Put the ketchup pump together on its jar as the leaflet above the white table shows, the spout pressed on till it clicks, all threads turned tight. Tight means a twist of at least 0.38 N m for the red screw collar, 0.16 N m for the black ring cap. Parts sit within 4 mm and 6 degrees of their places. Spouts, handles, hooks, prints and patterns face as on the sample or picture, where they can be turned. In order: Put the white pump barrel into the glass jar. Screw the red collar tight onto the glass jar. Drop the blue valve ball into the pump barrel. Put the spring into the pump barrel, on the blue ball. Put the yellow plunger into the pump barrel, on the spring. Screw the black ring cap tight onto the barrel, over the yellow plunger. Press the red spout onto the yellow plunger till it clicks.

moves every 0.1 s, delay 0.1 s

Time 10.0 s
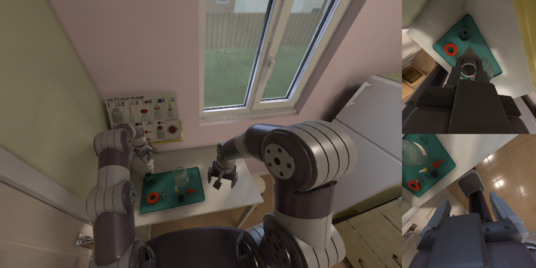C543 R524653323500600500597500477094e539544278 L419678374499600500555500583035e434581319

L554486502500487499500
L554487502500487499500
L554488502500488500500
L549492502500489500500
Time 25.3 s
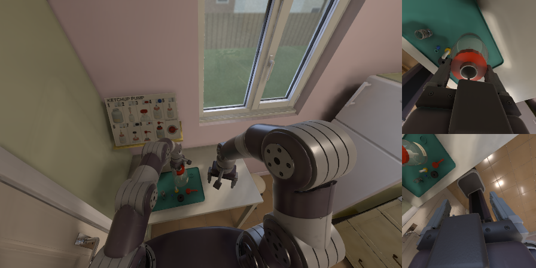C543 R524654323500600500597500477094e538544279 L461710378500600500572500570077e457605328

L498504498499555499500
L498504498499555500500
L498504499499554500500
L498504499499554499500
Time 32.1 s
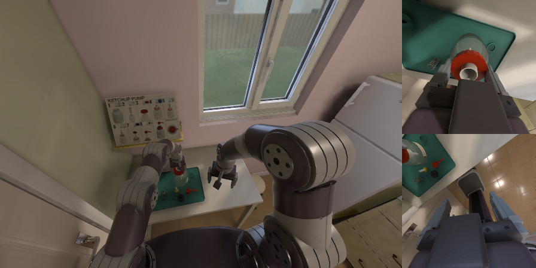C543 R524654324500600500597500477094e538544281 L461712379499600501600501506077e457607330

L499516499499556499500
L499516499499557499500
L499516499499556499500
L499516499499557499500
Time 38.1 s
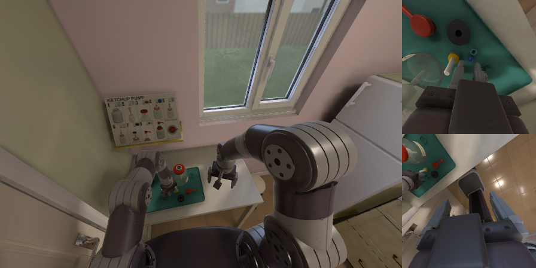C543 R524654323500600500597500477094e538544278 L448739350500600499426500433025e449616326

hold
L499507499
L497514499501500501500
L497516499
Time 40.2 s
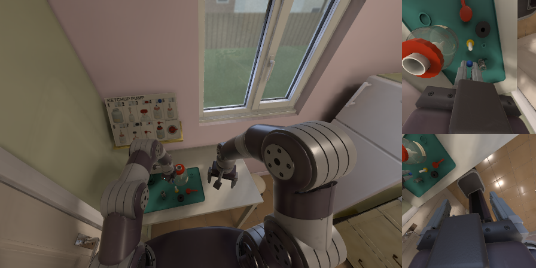C543 R524654323500600500597500477094e538544278 L452710361500600500472500404014e452594323

L514465532500473500500
L514471533500474500500
L512482529500479500500
L510493523500484500500
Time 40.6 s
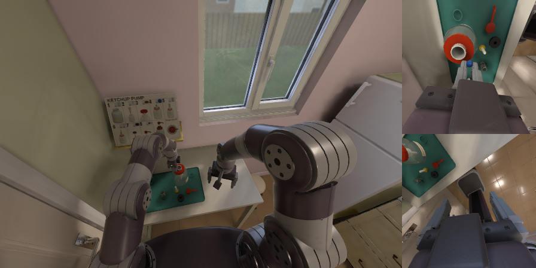C543 R524654323500600500597500477094e538544278 L457698375500600500509500400014e455593324

L506502514500489500500
L502506505501493500500
L500505500
L500503499501498500500
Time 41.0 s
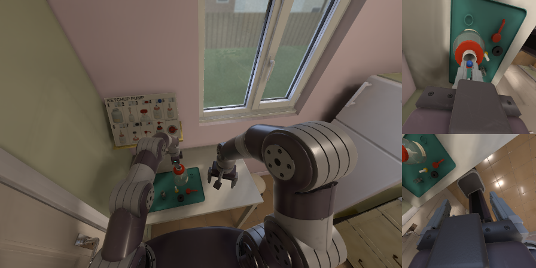C543 R524654323500600500597500477094e538544278 L459700379500600500521500402014e456597325

L500501499500499500500
hold
hold
L500503499
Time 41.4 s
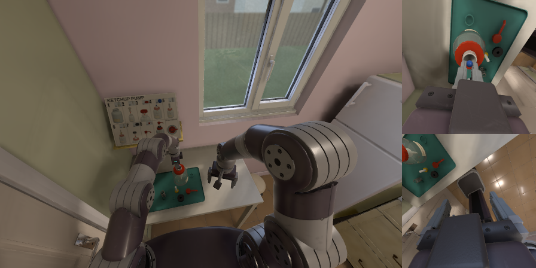C543 R524654323500600500597500477094e538544278 L459700379500600500522500402014e456598326

L501506498
L501506498
L500504499
L500503499
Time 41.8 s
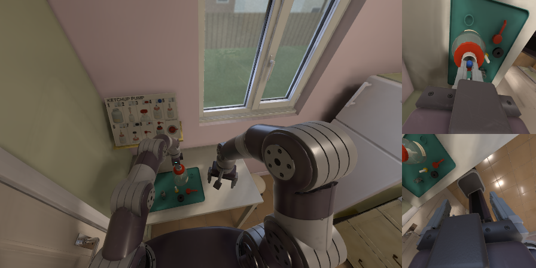C543 R524654323500600500597500477094e538544278 L459703379500600500522500402014e456599326

L500502499500500500516
hold
hold
hold
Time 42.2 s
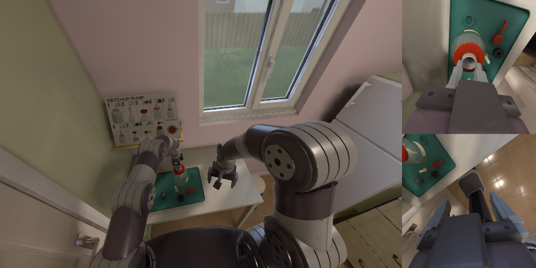C543 R524654323500600500597500477094e538544278 L459704379500600500522500402030e456601326

hold
hold
hold
hold
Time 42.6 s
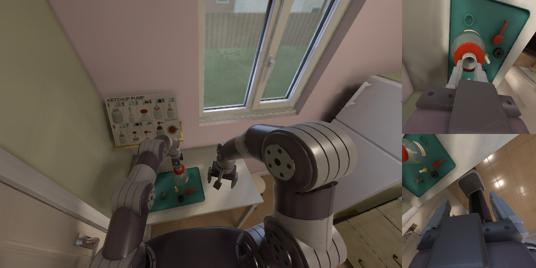C543 R524654323500600500597500477094e538544278 L459704379500600500522500402030e456601326

L497494496
L492491490500498500516
L483498479500491500500
L474510469500482500500
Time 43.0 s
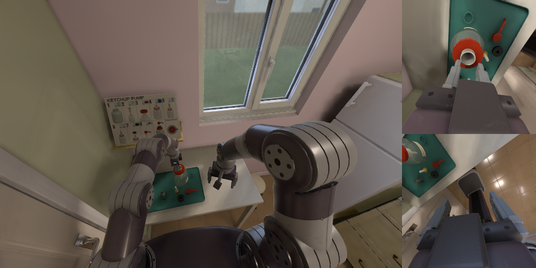C543 R524654323500600500597500477094e538544278 L455702374500600500527500404046e454596325

L469520464500473500500
L468526462500467500500
L469529463500465500500
L471529465500466501500
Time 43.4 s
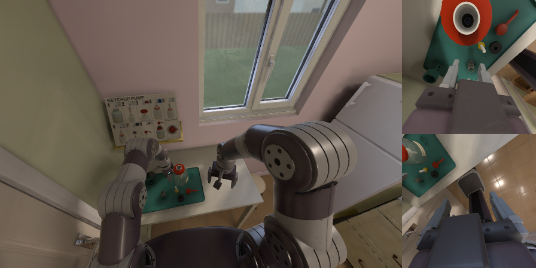C543 R524654323500600500597500477094e538544278 L442713359501600500567500425046e445596323

L475529470500469501500
L481527477500474500500
L489521486500482500500
L495514492500489501500
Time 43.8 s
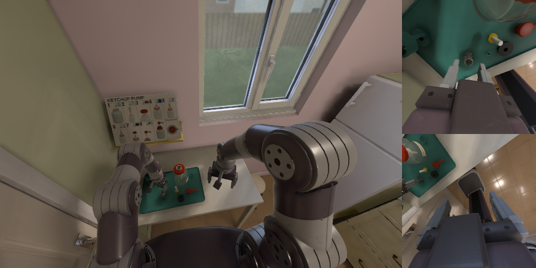C543 R524654323500600500597500477094e539544278 L434725350501600500590500456046e439603323

L498507497500494501500
L500503499500497500500
L501501499500499500500
hold
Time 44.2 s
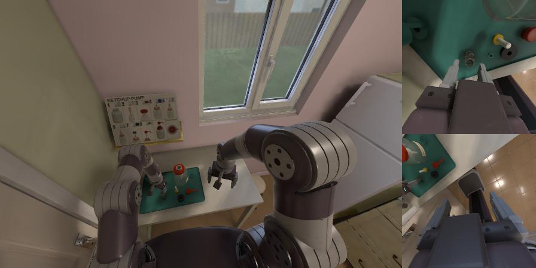C543 R524654323500600500597500477094e538544278 L433727349500600500592500462046e438605324

hold
hold
L501505497
L501512495
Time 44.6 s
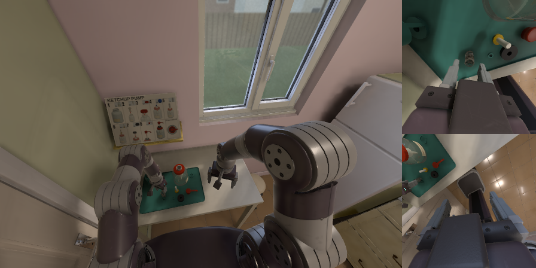C543 R524654323500600500597500477094e538544278 L434728349500600500592500462046e438606324

L501515496
L501514498
L501509499
L500504499
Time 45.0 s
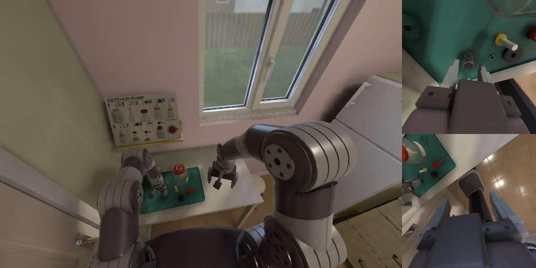C543 R524654323500600500597500477094e538544278 L434734348500600500592500462046e438611324

L500501499
hold
hold
L500499499500500500460
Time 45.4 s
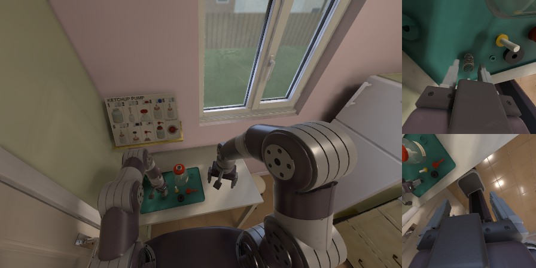C543 R524654323500600500597500477094e538544278 L434735348500600500592500462046e438612325

L500499499500500500460
L500499499500500500468
hold
L501498499
L501490499
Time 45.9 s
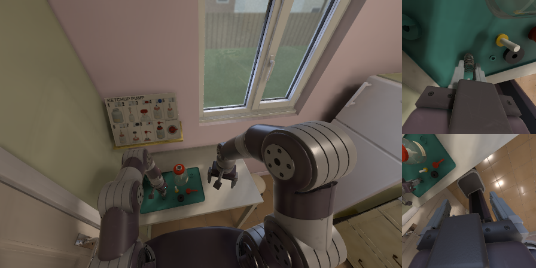C543 R524654323500600500597500477094e538544278 L434734348500600500592500462025e438611324

L501480500500499500500
L503468502500495500500
L505459504500491500500
L508456508500487500500
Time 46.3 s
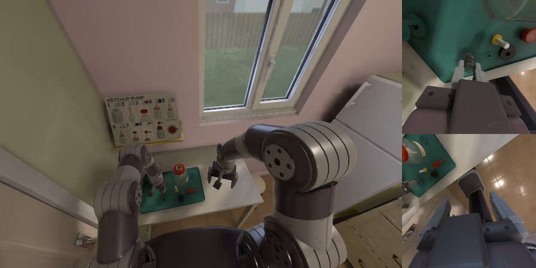C543 R524654323500600500597500477094e538544278 L435722349500600501595500468025e440600323

L511458511499483500500
L513462515499481500500
L515464518500481500500
L518467520500481500500
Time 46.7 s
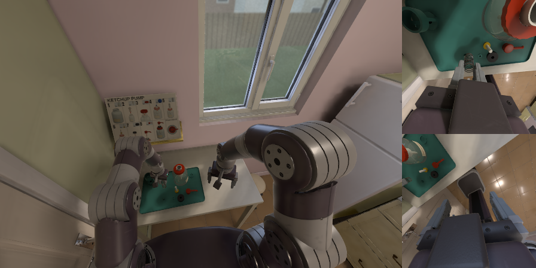C543 R524654323500600500597500477094e538544278 L440706355500600500600500494025e444588320

L520469521500481500500
L522472524500481500500
L523474525500481500500
L524477527500481500500
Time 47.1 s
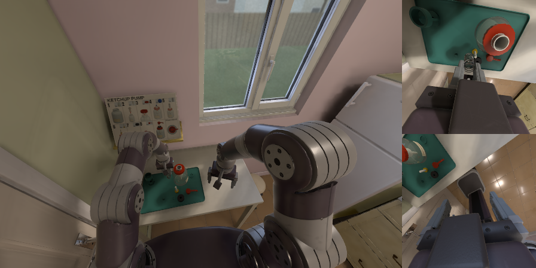C543 R524654323500600500597500477094e538544278 L449693365499600500598501522025e450584319

L524480527500481500500
L524485526500482500500
L522492524501484500500
L515500516501488499500
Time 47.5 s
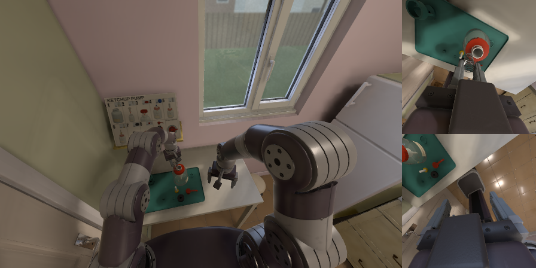C543 R524654323500600500597500477094e538544278 L459687377499600499588501547025e456588322

L507506507501493499500
L502507502501496500500
L500504500
hold
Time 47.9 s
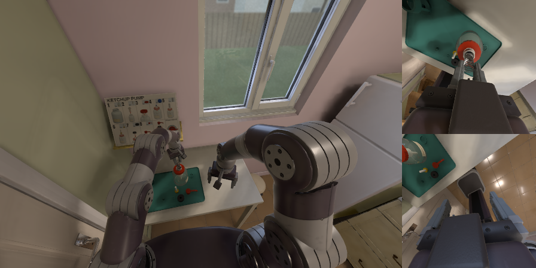C543 R524654323500600500597500477094e538544278 L461690379500600500584500554025e457591323

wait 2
L500500499
L500502499
L500503499
L500504499
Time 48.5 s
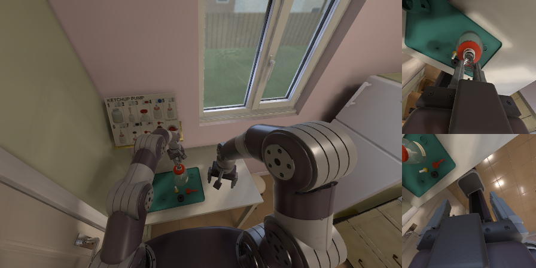C543 R524654323500600500597500477094e538544278 L461691379500600500584500553025e457592324

L500504499
L500504498
L500503498
L500499499
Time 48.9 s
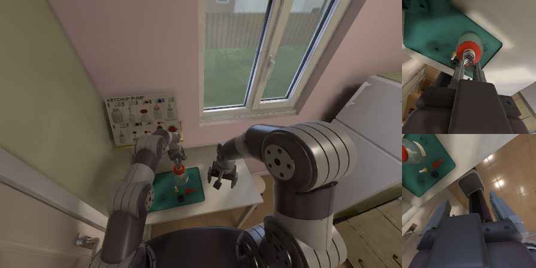C543 R524654323500600500597500477094e538544278 L461692379500600500584500553025e457593324

hold
hold
hold
hold
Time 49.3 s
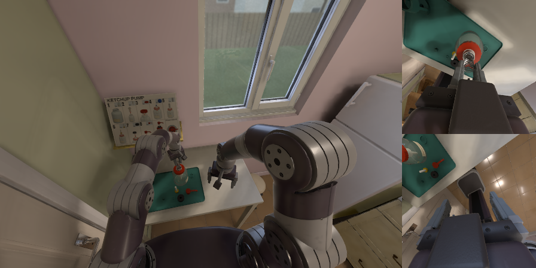C543 R524654323500600500597500477094e538544278 L461692379500600500585500553025e457593324

hold
hold
L500501499
L500502499
L500499499
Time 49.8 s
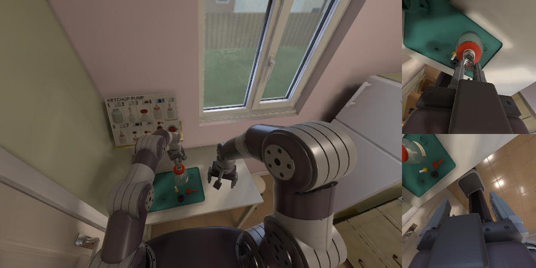C543 R524654323500600500597500477094e538544278 L461692380499600500584500554025e457593324

hold
hold
hold
hold
hold
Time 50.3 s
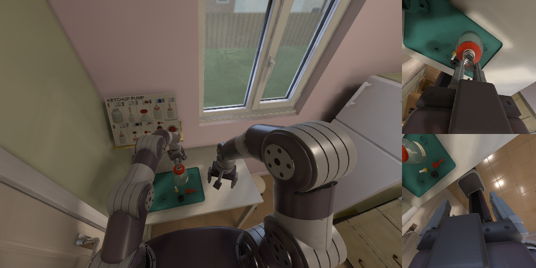C543 R524654323500600500597500477094e538544278 L461692379500600500584500553025e457593324

L500500498
L500501499
hold
hold
hold
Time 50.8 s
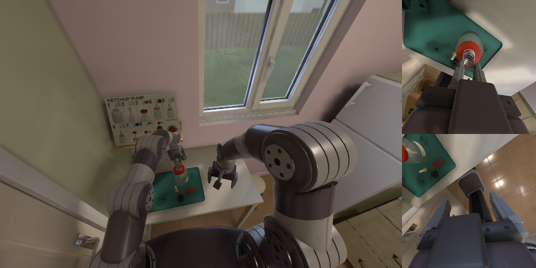C543 R524654323500600500597500477094e538544278 L461692380499600500584500553025e457593324

L500500499
L500499499
L500499498
hold
L501499498
L501501498
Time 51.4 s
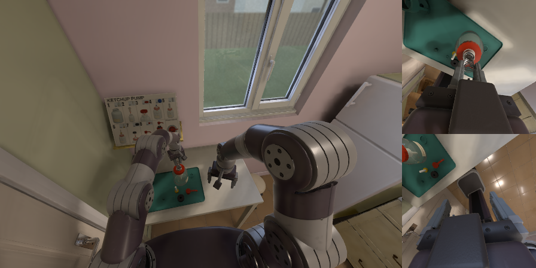C543 R524654323500600500597500477094e538544278 L461692379500600500585500553025e457593324

L500502499
L500503499
L500502499
hold
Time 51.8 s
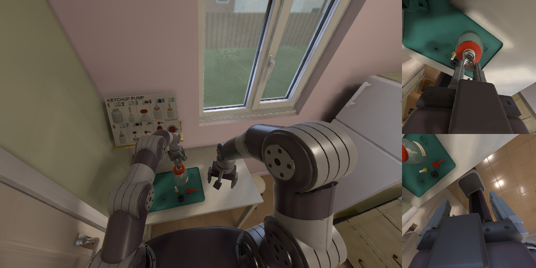C543 R524654323500600500597500477094e538544278 L462693379500600500584500553025e457594324

hold
hold
L500505499
L500511499
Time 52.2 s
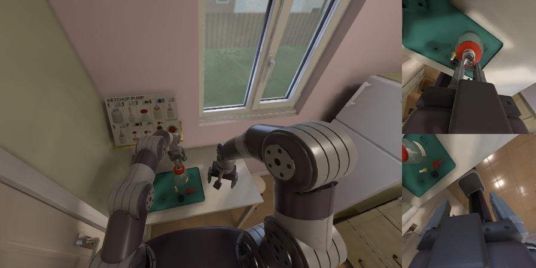C543 R524654323500600500597500477094e538544278 L462694379500600500585500553025e457594324

L499516499
L499518499
L500515499
L500510499
